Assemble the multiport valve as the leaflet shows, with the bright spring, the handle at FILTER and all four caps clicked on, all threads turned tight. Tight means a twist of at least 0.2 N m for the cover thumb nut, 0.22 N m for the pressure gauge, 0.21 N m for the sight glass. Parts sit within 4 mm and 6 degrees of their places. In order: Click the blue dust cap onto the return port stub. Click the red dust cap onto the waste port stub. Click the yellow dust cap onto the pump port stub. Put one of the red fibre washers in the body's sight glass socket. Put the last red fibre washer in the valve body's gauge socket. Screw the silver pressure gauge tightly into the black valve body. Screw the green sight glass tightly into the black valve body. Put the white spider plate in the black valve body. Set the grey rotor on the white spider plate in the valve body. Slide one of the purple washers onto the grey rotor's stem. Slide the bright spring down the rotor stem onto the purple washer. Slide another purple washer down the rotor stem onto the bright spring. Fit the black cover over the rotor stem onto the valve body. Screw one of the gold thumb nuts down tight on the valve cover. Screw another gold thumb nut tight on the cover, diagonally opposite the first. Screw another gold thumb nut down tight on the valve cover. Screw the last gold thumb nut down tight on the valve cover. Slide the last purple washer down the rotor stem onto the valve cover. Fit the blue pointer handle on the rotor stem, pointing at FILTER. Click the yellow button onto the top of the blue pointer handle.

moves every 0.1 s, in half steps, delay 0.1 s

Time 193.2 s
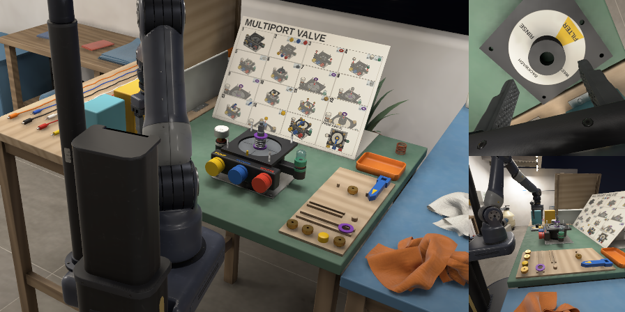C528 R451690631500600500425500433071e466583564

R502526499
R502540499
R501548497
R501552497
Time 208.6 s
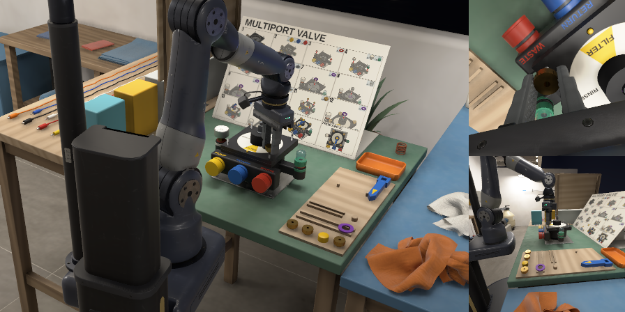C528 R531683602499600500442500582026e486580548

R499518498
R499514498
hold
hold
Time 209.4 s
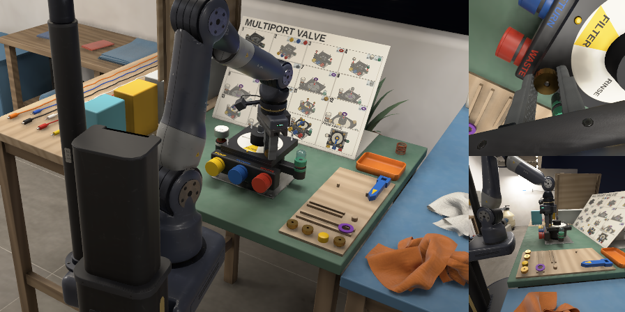C528 R531687602501600500482500598026e487580550

R499502498500614500500
R499502498500612500500
R499502498500614500500
R501502497500612500500
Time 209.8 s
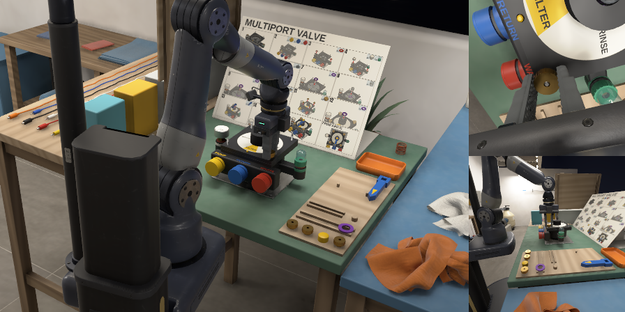C528 R531687602500600500562500579026e487580550

R501502497500614500500
R499502498500614500500
R499502498502614499500
R499502498502614499500
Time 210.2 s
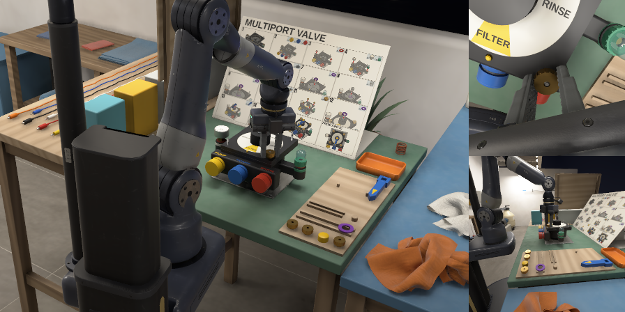C528 R531687602500600500600500506026e487580550

R501502497500614500500
R499502498500614500500
R499502498500614500500
R499502498500614500500
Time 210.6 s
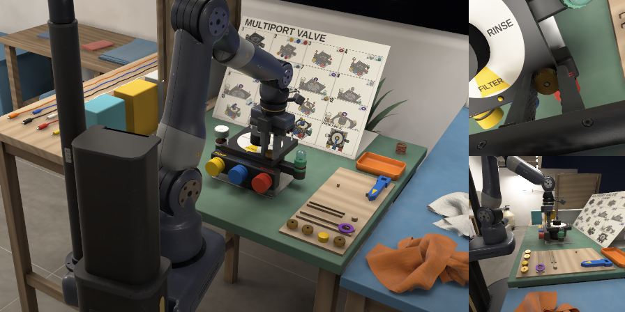C528 R531687602501600500571500429026e487580550

R499502498500614500500
R499502498501614502500
R499502498501614502500
R499502498500614500500
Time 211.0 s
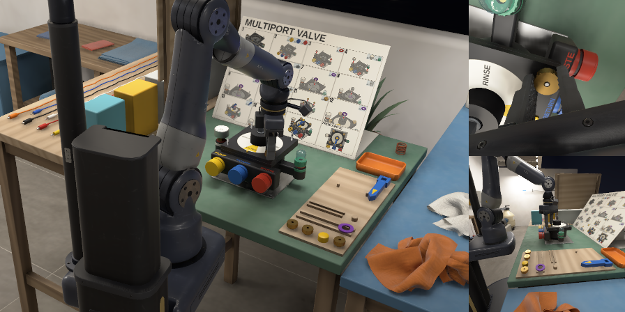C528 R531687602500600500493500400026e487580550

R499502498500612500500
R499502498502614499500
R499502498502614499500
R499502498500612500500
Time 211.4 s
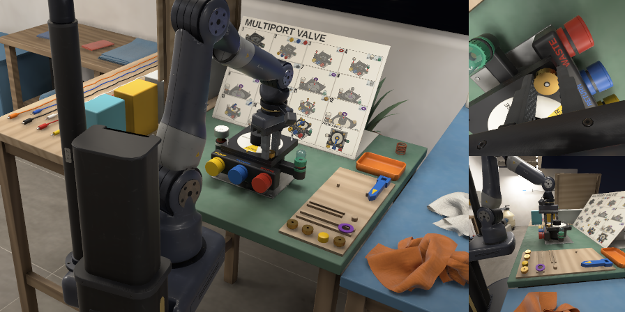C528 R531687602500600500421500439026e487580550

R499502498500612500500
R499502498500610500500
R499502498500600500500
R499502498500580500500
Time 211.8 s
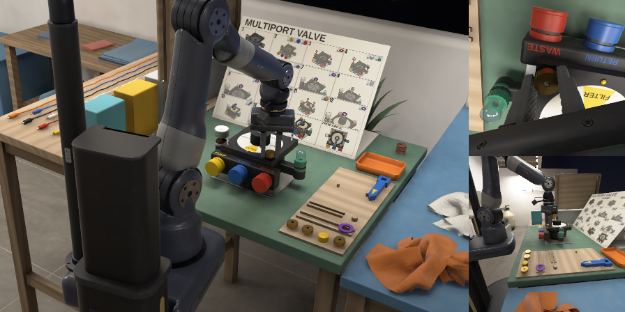C528 R531687602500600500401500516026e487580550

R499502498500548500500
R499502498500518500500
hold
hold
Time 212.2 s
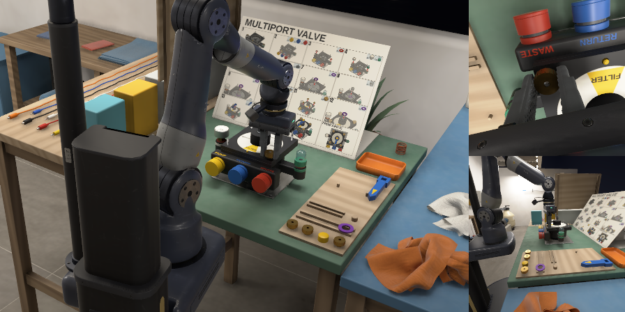C528 R531687602500600500410500544026e487580550

R499502498500500500510
R499502498500500500508
hold
hold
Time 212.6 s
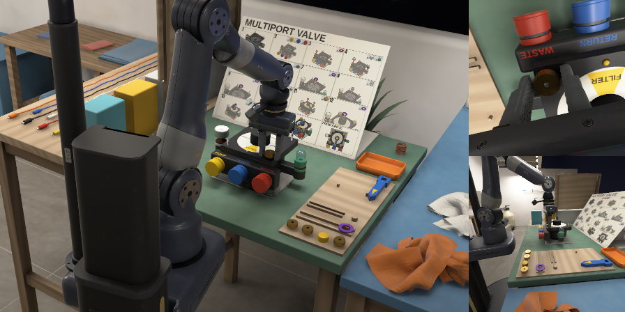C528 R531687602500600500410500544034e487580550

R502498499500492500500
R502498499500452500500
R500498500500412500500
R500498500500392500500
R500498500500388500500
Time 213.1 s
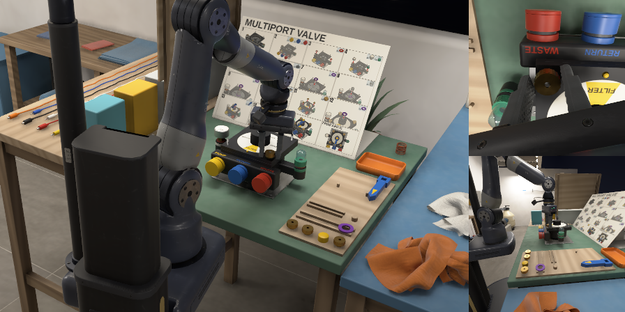C528 R531687602500600500401500511034e487580550

R500500500500386500500
R499500498500388500500
R499500498500388500500
R500500500500390500500
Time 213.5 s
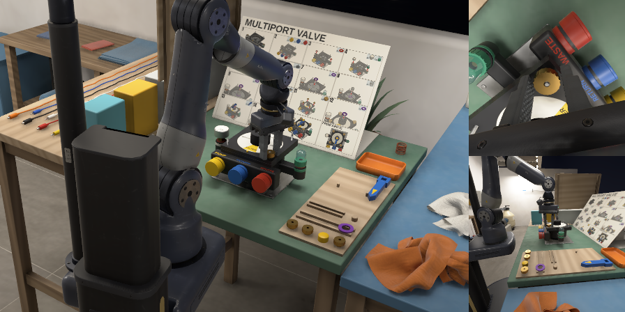C528 R531687602500600500426500433034e487580550

R500500500500390500500
R502498499500388500500
R501498497500386500500
R499500498500386500500
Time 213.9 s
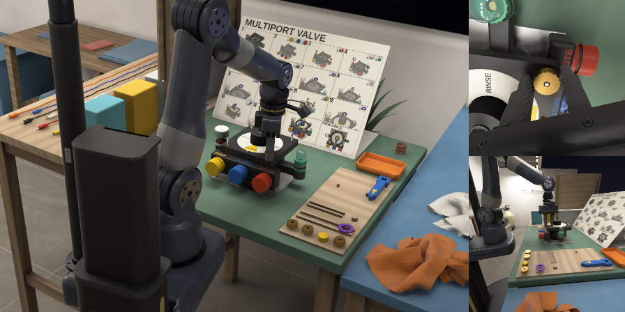C528 R531687602500600500500500400034e487580550

R500500500498386501500
R500500500498390501500
R500500500500390500500
R499500498500388500500
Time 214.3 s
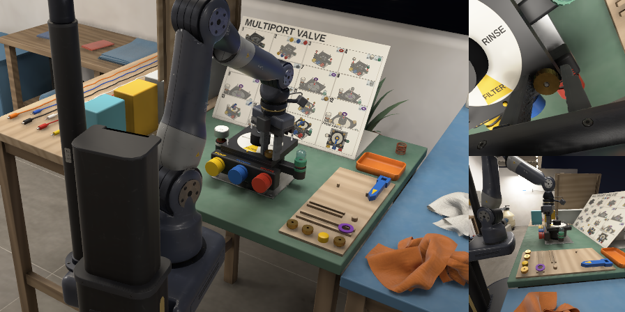C528 R531687602500600500575500434034e487580550

R499500498500388500500
R500500500500388500500
R500498500500386500500
R500498500500388500500
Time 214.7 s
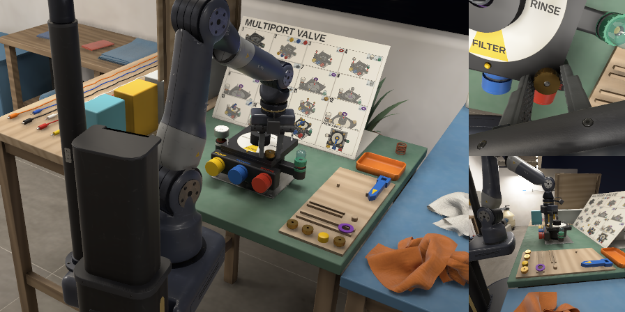C528 R531687602500600500599500512034e487580550

R499500498500390500500
R501500497500388500500
R502500499500386500500
R500500500500390500500
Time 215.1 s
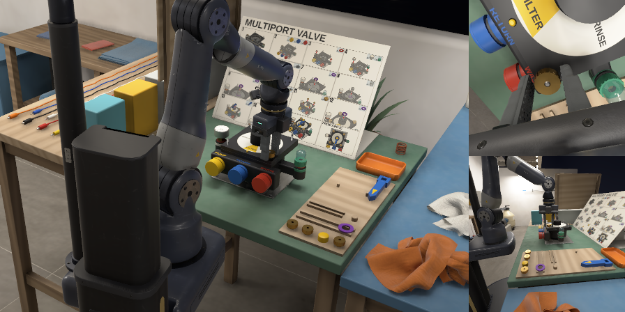C528 R531687602500600500556500583034e487580550

R500500500500388500500
R499498498500390500500
R499498498500402500500
R500500500500420500467
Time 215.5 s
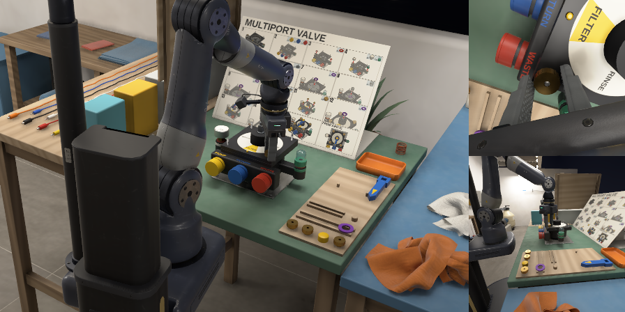C528 R531687602500600500476500597034e487580550

R500500500500454500500
R500500500502484499500
hold
R499498498500508500500
